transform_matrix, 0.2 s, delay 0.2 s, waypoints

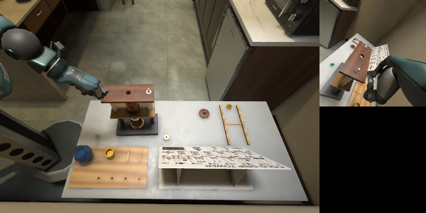R 391 -488 337, 1 -3 -100, 54 -84 3, 10, tips 17 27 107, 18 59 108, 7 44 67. Base. Camera 339 -877 787, 36 39 -85, 73 -68 -1
matrix: 0.839 0.545 0.014 0.391 0.545 -0.838 -0.029 -0.488 -0.004 0.032 -0.999 0.337; gripper: 0.010; thumb: 0.017 0.027 0.107; index: 0.018 0.059 0.108; middle: 0.007 0.044 0.067
base: 0.000 0.000 0.000

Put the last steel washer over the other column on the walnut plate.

matrix: 0.804 0.595 0.016 0.436 0.595 -0.803 -0.028 -0.476 -0.004 0.032 -0.999 0.345; gripper: 0.007; thumb: 0.017 0.028 0.105; index: 0.019 0.054 0.106; middle: 0.007 0.044 0.066
